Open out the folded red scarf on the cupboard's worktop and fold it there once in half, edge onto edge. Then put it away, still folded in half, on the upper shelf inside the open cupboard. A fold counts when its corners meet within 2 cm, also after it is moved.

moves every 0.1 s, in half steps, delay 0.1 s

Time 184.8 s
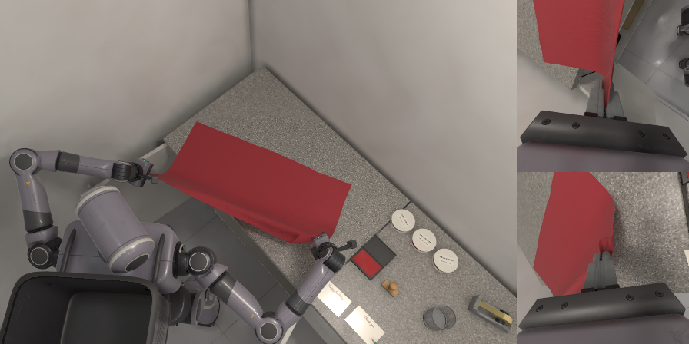C567 R545882343490585551542550424002e500854267 L390882409527590534452543423006e307810390

R478546451475496516500 L476556451485502514500
R483538460479496514500 L481546460488502512500
R490522478488498510500 L490526478
hold
R500500500498500500500
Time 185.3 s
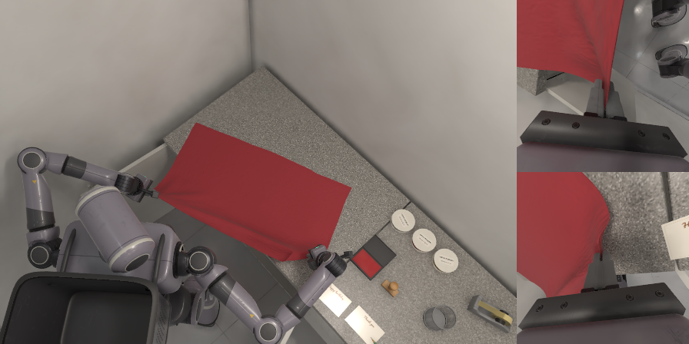C567 R540893332476591534538541417002e499852266 L385896397517596523448528420006e310814393

L500500500498502500500
hold
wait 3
R502500500
hold
hold
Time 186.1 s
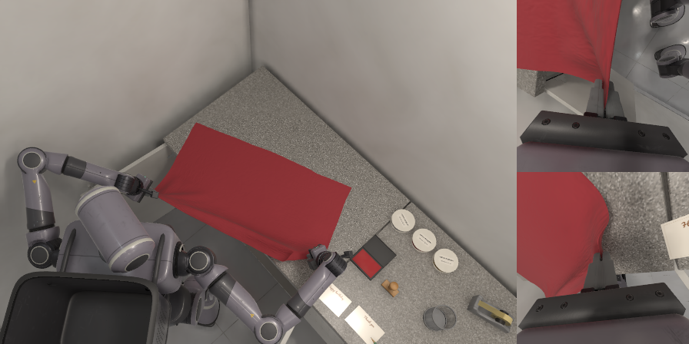C567 R540893332476591533538540417002e499852266 L385896397518596522447528420006e310814393

hold
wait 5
R507492505500500500535
R512478510500500500538
R510454512
R507436507
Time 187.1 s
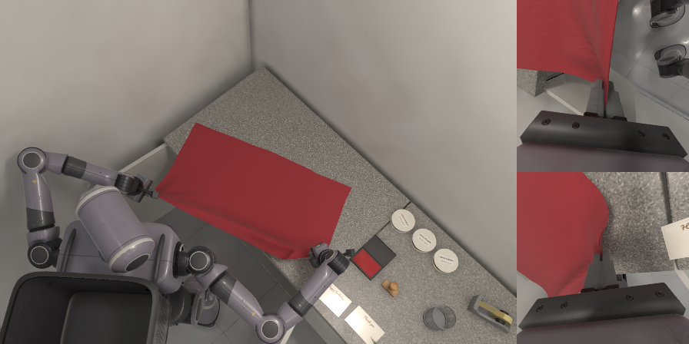C567 R541890333476591534538541417013e501851267 L385896397518596522447528420006e310814393

R504454503
R502484502
hold
hold
hold
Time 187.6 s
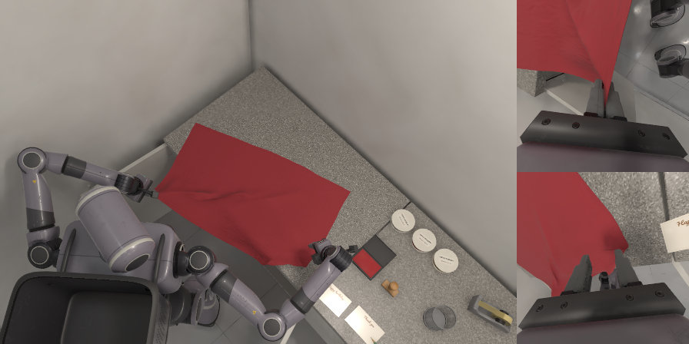C567 R542882334476591534538540417040e503848269 L385896397518596522447528420006e310814393

hold
hold
hold
hold
hold
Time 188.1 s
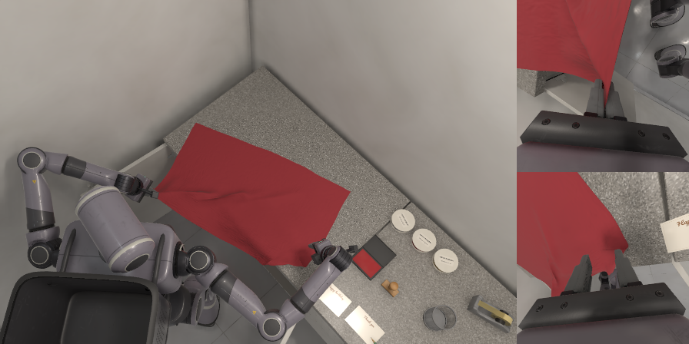C567 R542882334476591534538540417040e503848269 L385896397518596522447528420006e310814393

hold
hold
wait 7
R489514504490510498497
R478528510480522496500
R473532513476526496500
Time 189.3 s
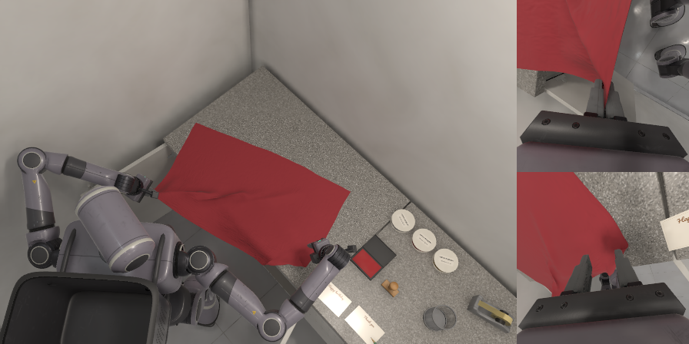C567 R541884335479593530534536413040e502848269 L385896397518596522447528420006e310814393

R475532514478526496500
R475532512479526494500
R475532512479526494492
R475532512479526492500
R474534511481526492497e512492512
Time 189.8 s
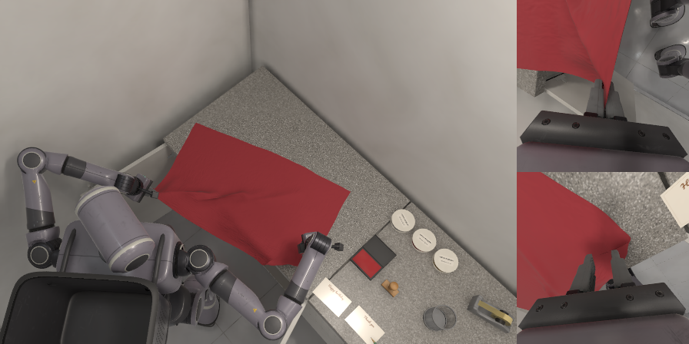C567 R534893339488598515512516402029e503844269 L385896397518596522447528420006e310814393

R474532511481526492500e512496512
R475532512481526490500
R475532514482528489500
R477530512484526489500
R486516508491516494500
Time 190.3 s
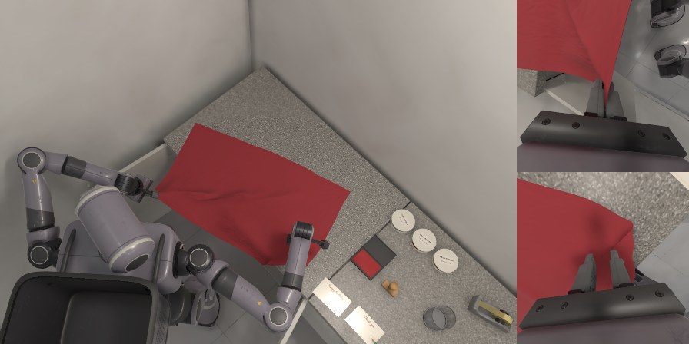C567 R527902342498600499488498401026e506842273 L385896397518596522447528420006e310814393

R496506501496506497497
R498500500500500500500
hold
hold
hold
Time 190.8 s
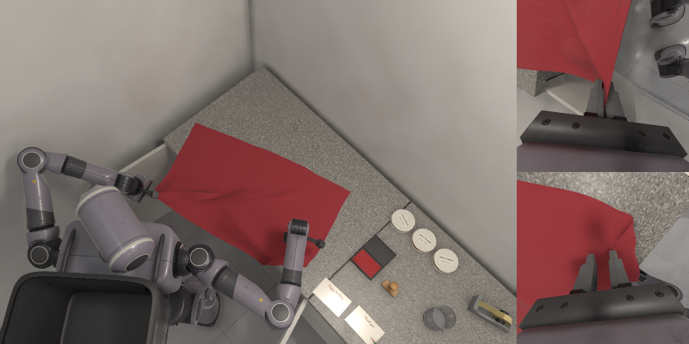C567 R525903343500600496483496401023e508841276 L385896397518596522447528420006e310814393

hold
R498510500
R496522499
R494524499
R496520499
R498510500
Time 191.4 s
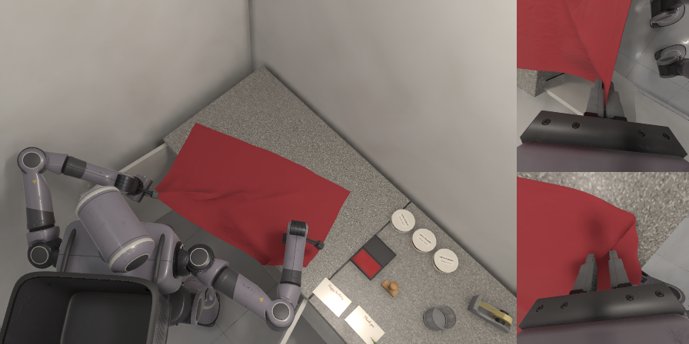C567 R525907343500600496483496401023e508841276 L385896397518596522447528420006e310814393

hold
R500500500
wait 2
R500502500
R500504500
R500506500
R500506500
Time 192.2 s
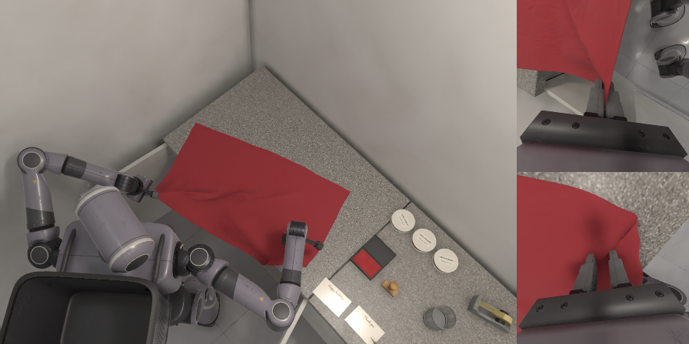C567 R524909342500600496483496401023e508841276 L385896397518596522447528420006e310814393

R500504500
R500504500
hold
hold
hold
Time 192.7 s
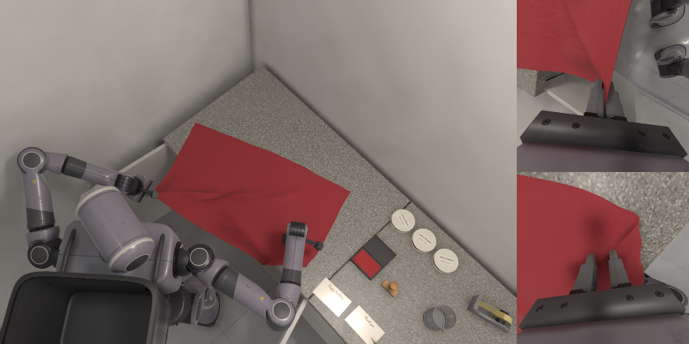C567 R525910343500600496483496401023e508841276 L385896397518596522447528420006e310814393

hold
R500504500
R500506500
R500506500
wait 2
R500506500
hold
R500506498498500502500
hold
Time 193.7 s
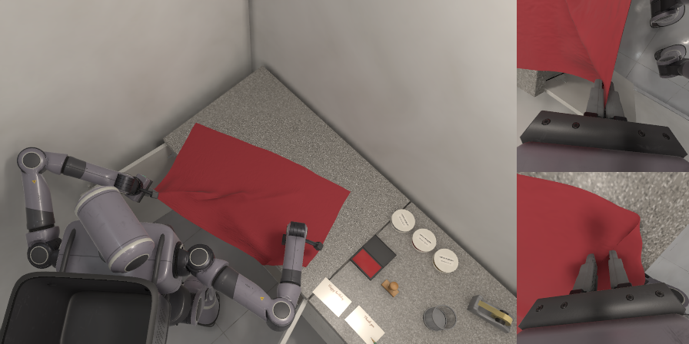C567 R525910343500600496483496401023e508841276 L385896397518596522447528420006e310814393

hold
R500506500500500500500
R500506500502500498500
hold
R500504500502500500500
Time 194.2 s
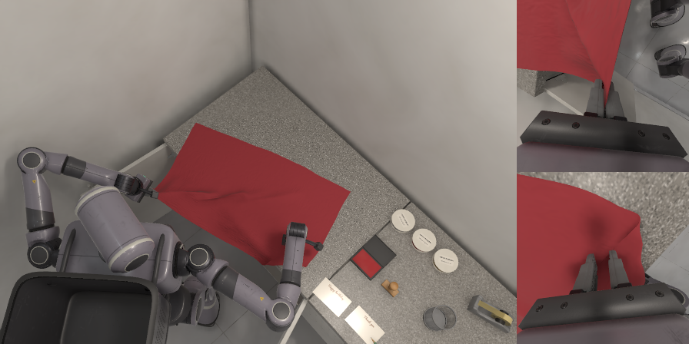C567 R525910343500600497483497401023e508841276 L385896397518596522447528420006e310814393

hold
hold
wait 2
R498506498500500500510
R499506496
R499504494500500500519
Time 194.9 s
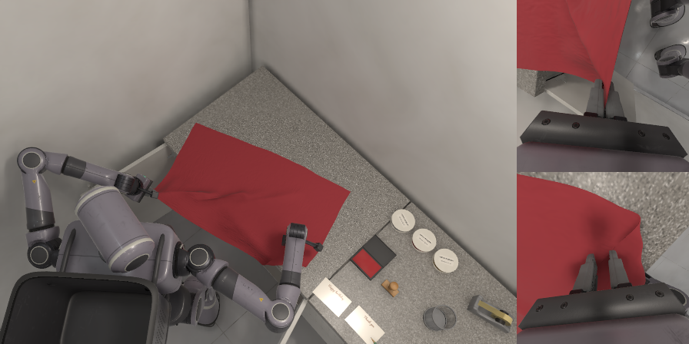C567 R524910342500600499483499401024e507841275 L385896397518596522447528420006e310814393

R498504491
R499506492500500500512
R498506489
R499506492498500500510
R498504489
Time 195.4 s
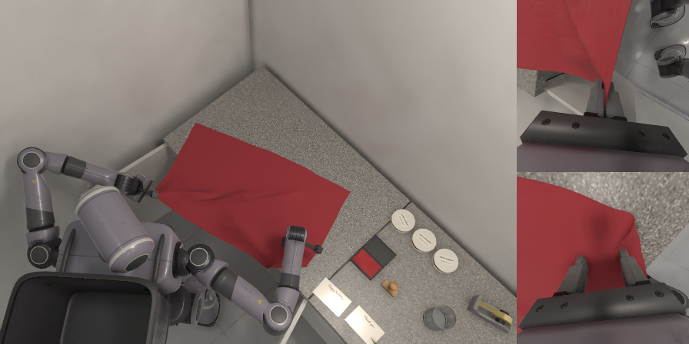C567 R524910341500600500483500401064e506841273 L385896397518596522447528420006e310814393

R500506490498500502511
R500506490
R499506492500500500510
R498506489
R499504492498500500508
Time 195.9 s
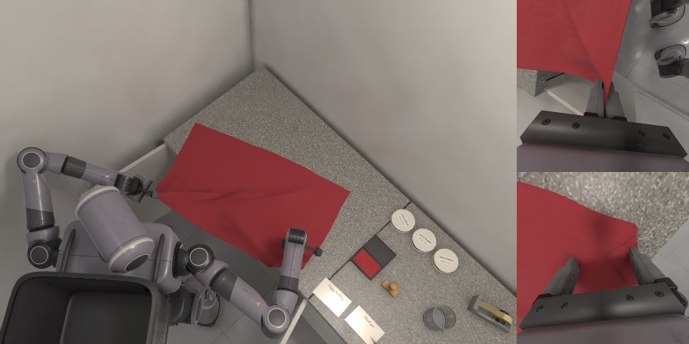C567 R524910339500600501484501401086e504840271 L385896397518596522447528420006e310814393

R499504492
R499506494
hold
hold
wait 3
R500474498
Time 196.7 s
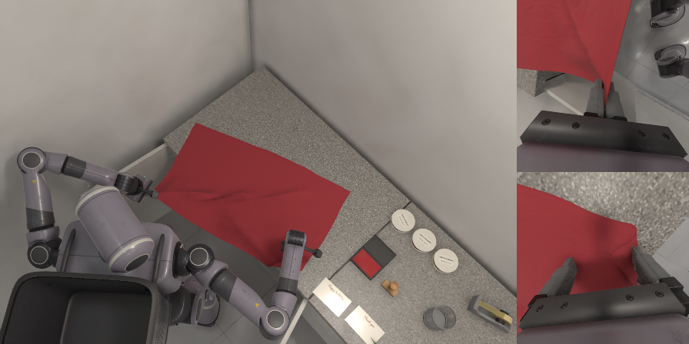C567 R524910338501600501484501401094e503840270 L385896397518596522447528420006e310814393

R500452498
R498462500
R498486500
hold
hold
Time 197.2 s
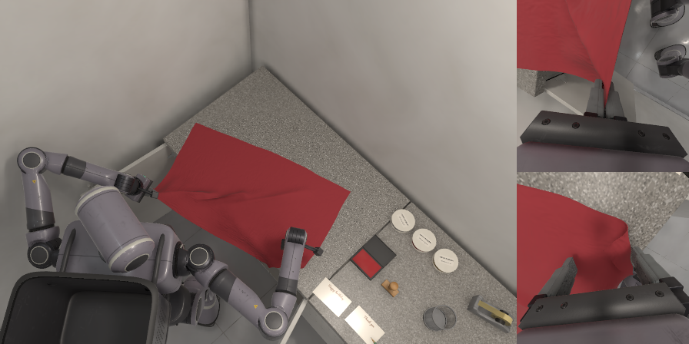C567 R523903337500600500484500401094e503839269 L385896397518596522447528420006e310814393

hold
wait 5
R506502511500500500468
R512504525500500502460
R511510526500500502460
R508518522500500500460
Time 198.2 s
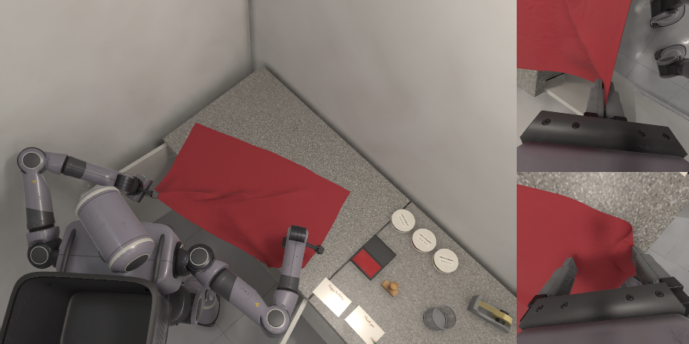C567 R525904340500600500484499401092e505839272 L385896397518596522447528420006e310814393

R504526511502500498460
R501528504500500500460e504510503
R500518500500502500460e500508498
R500506500500500500472
hold
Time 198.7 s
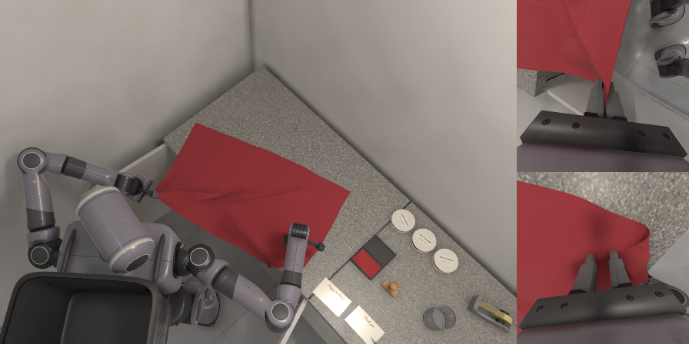C567 R526910343499600500483500401014e507840275 L385896397518596522447528420006e310814393

R500500500500500500500
hold
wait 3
R500502500
R500504500
R500506500
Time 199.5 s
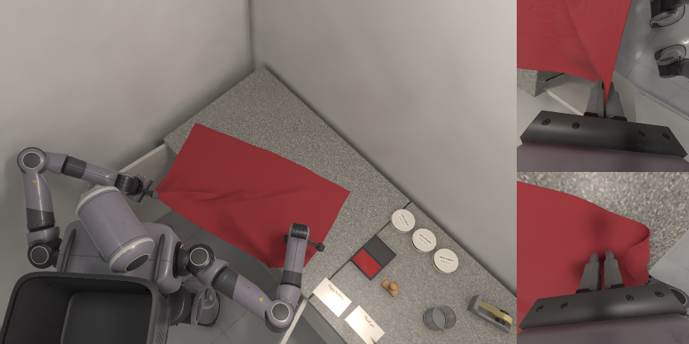C567 R526910343500600500483500401012e507840275 L385896397518596522447528420006e310814393

R500506500
R500504500
R500506500
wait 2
R498506498500500500510
hold
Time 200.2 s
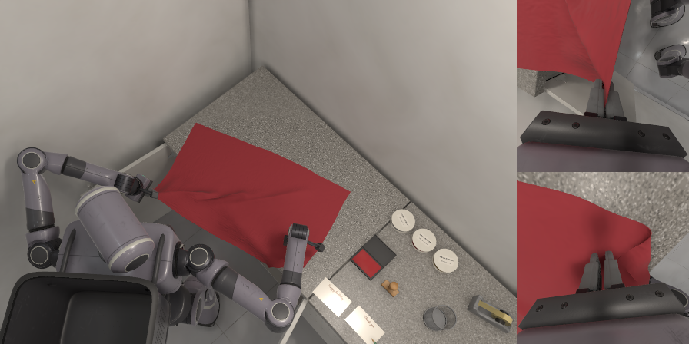C567 R526910343500600500483500401011e507840275 L385896397518596522447528420006e310814393

R499504496498500502522
R499504494498500502500
R499506494500500500512
R499506494
R499506494498500500512
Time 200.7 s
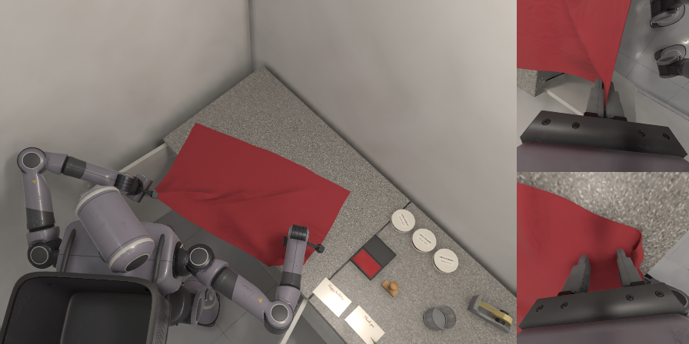C567 R526910342500600501483501401046e507840274 L385896397518596522447528420006e310814393

R499506494
R499506494498500502512
hold
R499506494498500502512
R499504492
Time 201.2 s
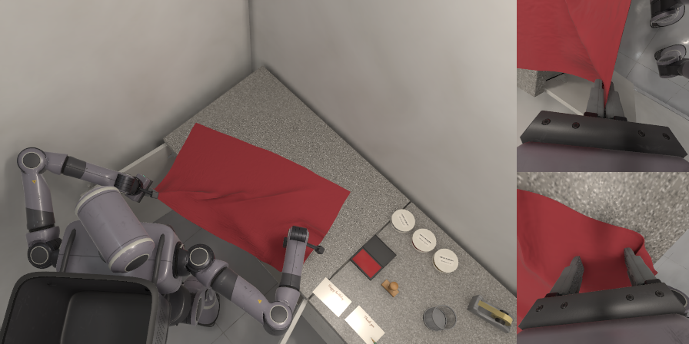C567 R526910341500600501483501401081e506840273 L385896397518596522447528420006e310814393

R499506494498500502512
R499506492
R499506494
hold
hold
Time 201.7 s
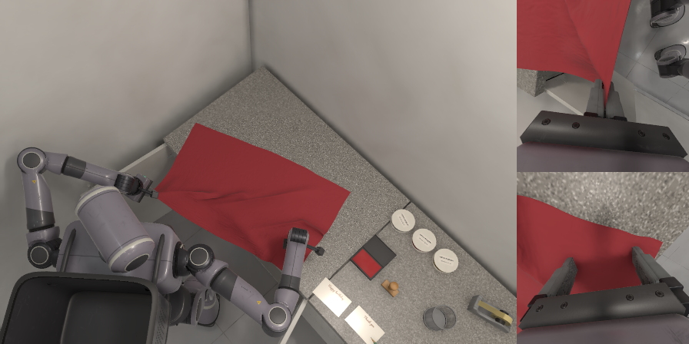C567 R525910340500600502483502401094e505840272 L385896397518596522447528420006e310814393

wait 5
R496460513496500501490
R490424531496498501490
R477424559502488500474
R465444579508478499461e530510546
R459462590513472498500e531512550
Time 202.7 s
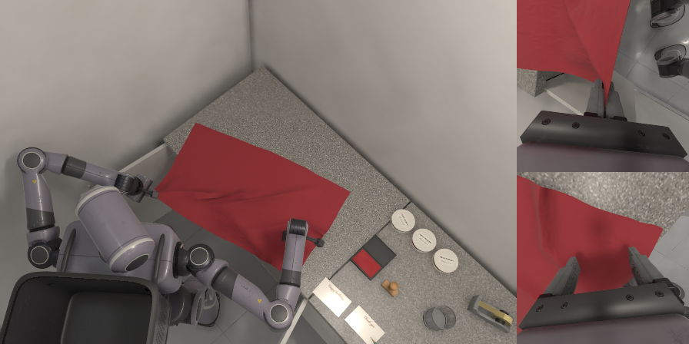C567 R523899347500600501487501401069e508838276 L385896397518596522447528420006e310814393

R459474592517468497489e529512552
R457480590517466497500
R460484586517466495488
R460488586518466493500
R460492586518466493488
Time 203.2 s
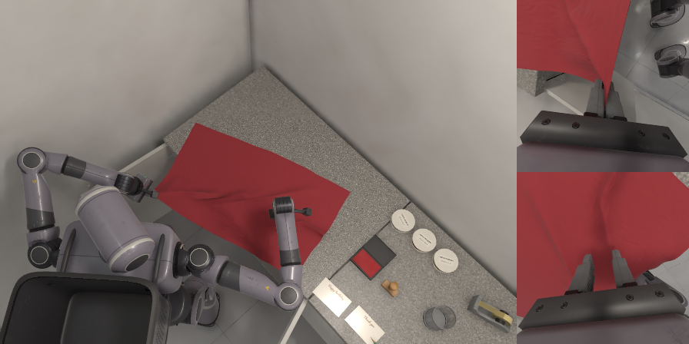C567 R512891371501599515516515402032e515841291 L385896397518596522447528420006e310814393

R459496588518468491500
R461498592518468489496
R463500593518468489500
R465504589519468487497
R466508583519470485500
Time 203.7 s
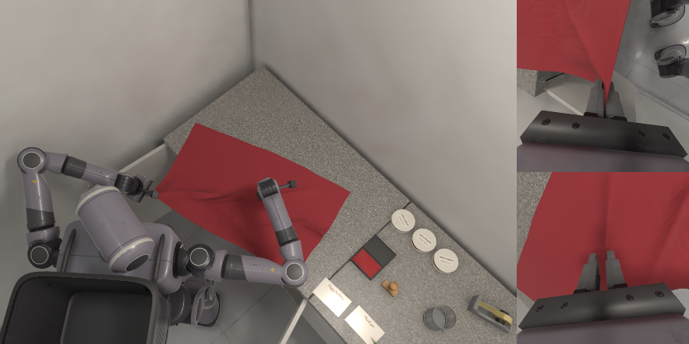C567 R501889395503595531547526416016e520842309 L385896397518596522447528420006e310814393

R469510580519472483497
R471514580518472481500
R471516582518472481500
R468520586518472481500
R467524590516474479496e486510575
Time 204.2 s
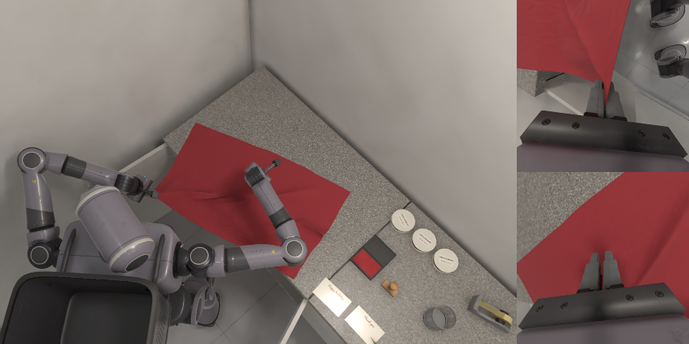C567 R492893420508587549574528439010e519846330 L385896397518596522447528420006e310814393

R466530595514478480500e479510582
R466532597513482482495
R468538588508488489500
R472538574505494495500
R478538555
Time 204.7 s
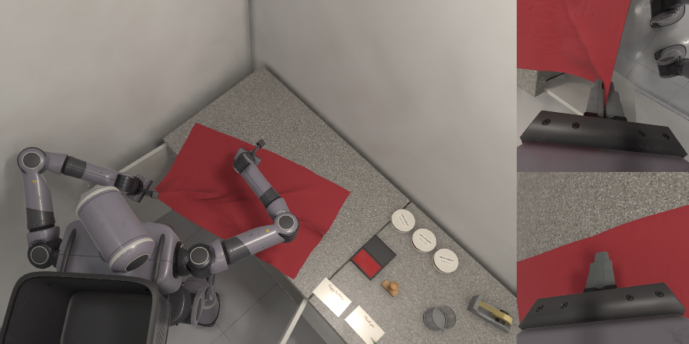C567 R484900443511580559587522455000e513849348 L385896397518596522447528420006e310814393

R485536538
R494524519
R499508506
hold
hold
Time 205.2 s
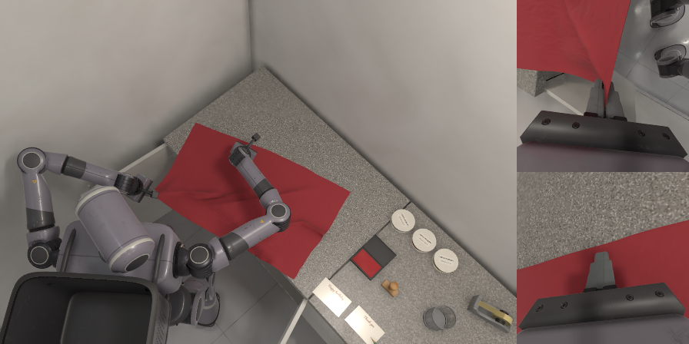C567 R480907452511579560587521456000e508853357 L385896397518596522447528420006e310814393

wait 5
R500506498
hold
hold
R504506503 L501500508
R509506516502502502500 L504500535505502497500
R517504532506504501500 L505500562510502492500
R522504537508504501500 L505502572510502490500
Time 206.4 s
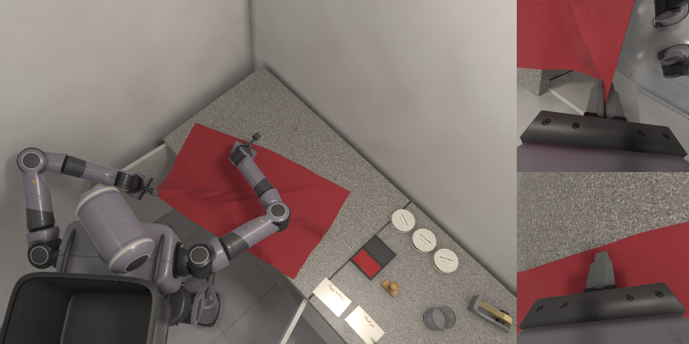C567 R481907454511578562587523456000e508853357 L385896402519595524447531421006e309815393

R522504537508504501500 L507502572510504490500
R524504537508504501500 L509500571512504492500
R526504537508504499500 L509500571514504490500
R528504538508506499500 L511502571514504490500
R528504538508506499500 L511502571514504490500
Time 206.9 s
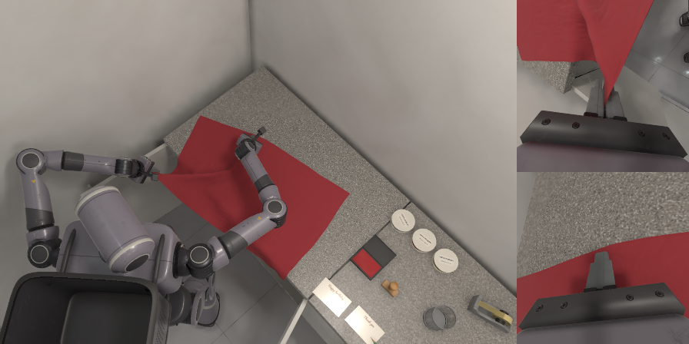C567 R487906464513573567585526455000e505854361 L387896421529590533448544427006e305820394

R528504538508506499500 L513502572514504490500
R530504536507506497500 L515502572514504488500
R532504536507508497500 L516502570514504488500
R532504536509508498500 L518502570516504489500
R534504537509508498500 L520500571518506489500
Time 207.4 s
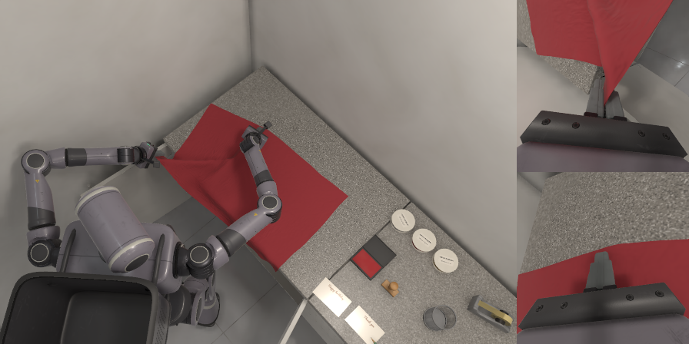C567 R494906474518568571583529452000e501856365 L391896440538582543450557435006e305826396

R536504539509508498500 L520500569518506489500
R536504539509508498500 L520500569519504487500
R536504537509508496500 L520502569519504487500
R538504537511508496500 L522502569518504489500
R538504537511508496500 L524502567518504489500
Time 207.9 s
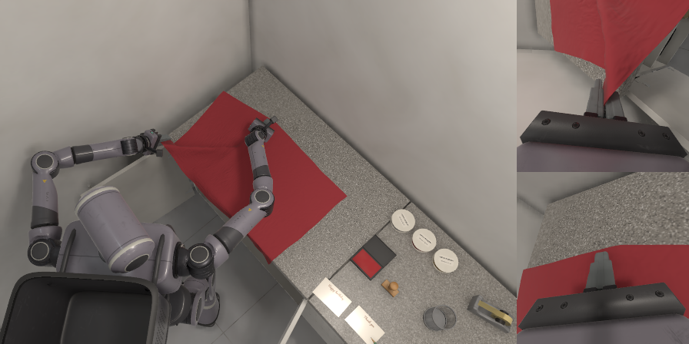C567 R502905484525561576581530449000e494858371 L396897459548569553454572448006e309834398

R536504535509510498500 L521502561518504489500
R531504528507508497500 L517502550516502491500
R519504516 L509500528
L504500509504500499500
hold
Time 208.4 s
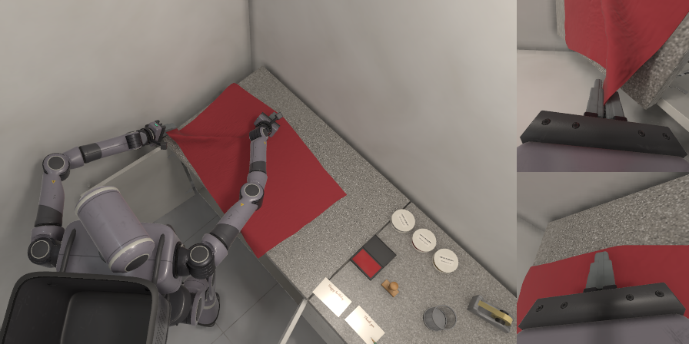C567 R509905491530555578579532447000e485860378 L401897471554559560458581459006e315842399

hold
hold
hold
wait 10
R477476492 L500510500
R448454486 L498518500
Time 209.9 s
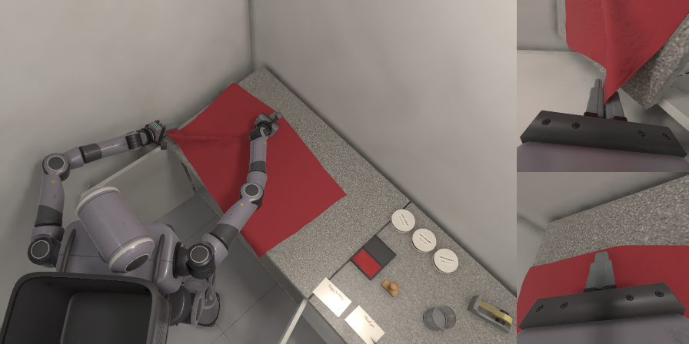C567 R508905491530555578579532447000e485860378 L401897471554558561458581459006e315842399

R423458490498496502500 L496518497500502498500
R409482499495490505500 L496514499
R400494512492484509500 L498512502
R399498518492480511500 L498510502502500498500
R399498520492478511500 L498508500
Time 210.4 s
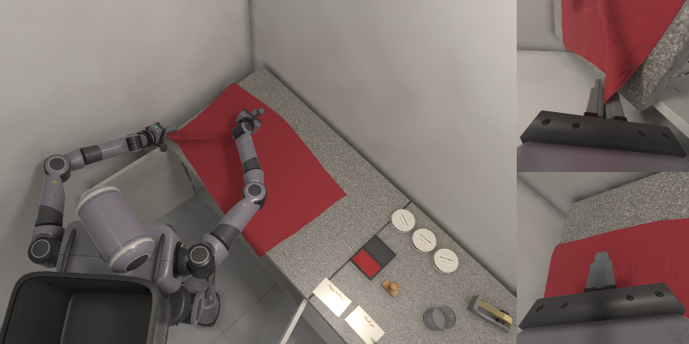C567 R485898491521559578582533453000e488857377 L400901471555558560458582460006e314845399

R401502518492478511500 L498508500
R402508513492480509500 L500508500
R406516503495484507500 L498508500
R417526499495488507500 L498506500
R431532498497490506500 L498504502
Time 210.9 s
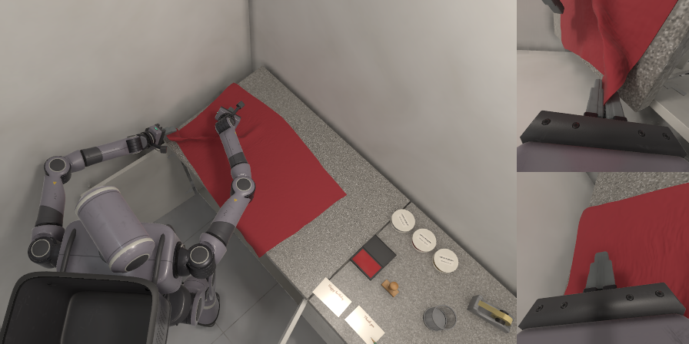C567 R459900494502565576586537466000e477858383 L399904471555557561459582461006e313848399

R446532496497492504500 L500504502
R460526497497496504500 L500504500
R478514498500498502500
hold
hold
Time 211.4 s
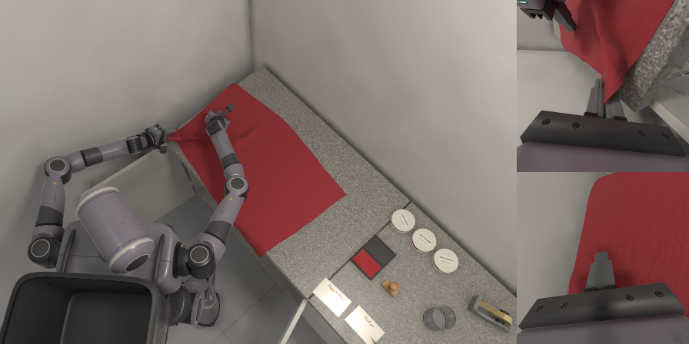C567 R448905494497566575587539469000e472861385 L399904471556557561459582461006e313848399

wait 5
R502506498
hold
hold
hold
R504506501 L500500500500500500517
R507506507500500500500
R510506512 L500498502
R514506515502502498500 L502498502
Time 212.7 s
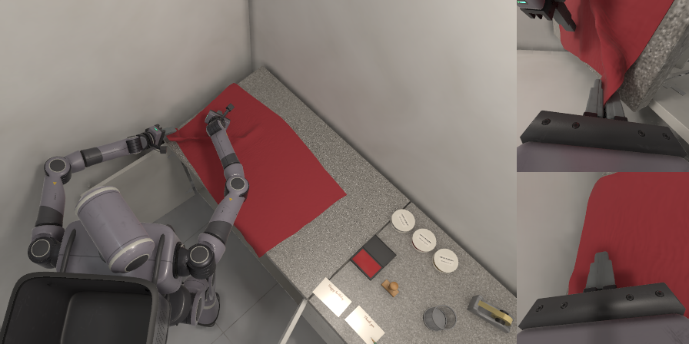C567 R448905495496566575587539470000e471861385 L399904471555557561459582461021e313848399

R514506515
R514504515502502498500
R516504515502502498500
R516506515504502499500 L500502500
R514504515
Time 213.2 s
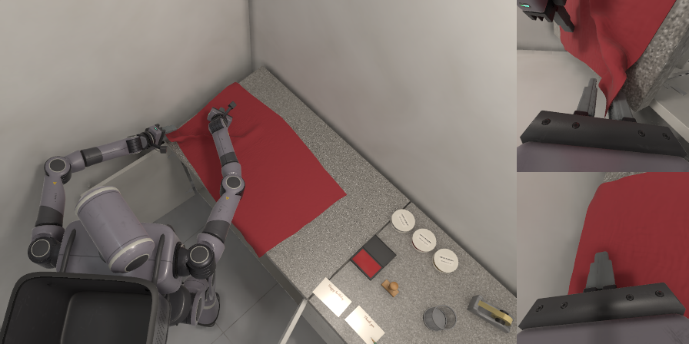C567 R451905499498563577587540470000e467861386 L399904471555557561459582461023e313848399

R514504515502502498500
R514504515502502498500
R516504515502502498500 L500502502
R514504513502500498500
R509506508 L500502500
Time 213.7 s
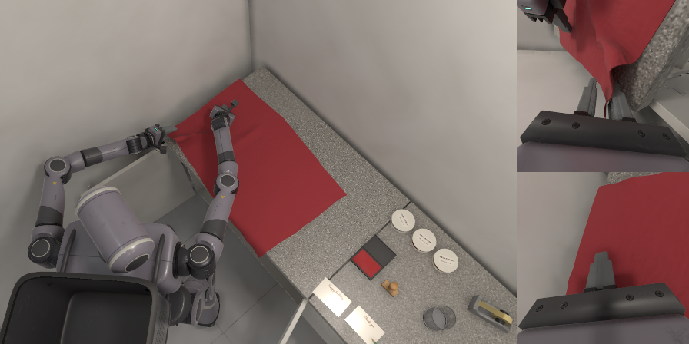C567 R454905503499561579587540470000e460861388 L399904471555557561459582461023e313848399

hold
hold
hold
L481498482492496513500
R504502499 L460494462483494525503
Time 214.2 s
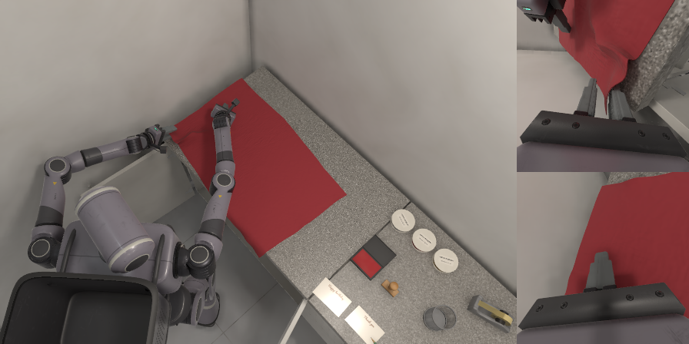C567 R455905503499560580587540471000e459861388 L399904470555558560458581460023e312846399

R506490489 L457480447477490524500
R510474477500502500500 L464470441472486517505
R517454462 L481458436473480505500
R524446449 L497454438474476495508
R537458442 L514458444476474489500
